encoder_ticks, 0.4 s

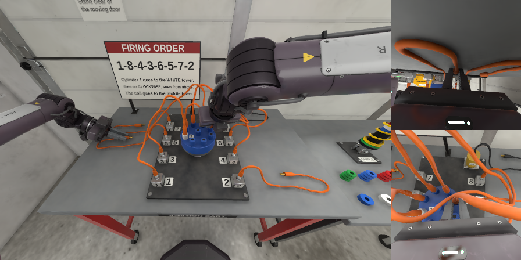R joints 138 29 -110 120 -67 4 -8, 493 -57 134, 55 9 -83, 16 -99 0, 13. L joints 101 57 -117 61 -63 69 17, 556 331 5, 4 -83 -56, 100 4 0, 13. Torso joints 555. Base. Head 0 43. Camera 137 2 441, 73 0 -69, 0 -100 0
3614,2379,795,3410,1280,2098,1953,13,3199,2700,714,2737,1332,2835,2237,13,555,0,0,2048,2048,2538

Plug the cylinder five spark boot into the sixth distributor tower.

3613,2378,795,3410,1280,2098,1952,28,3197,2700,715,2737,1334,2834,2238,0,555,0,0,2048,2047,2538
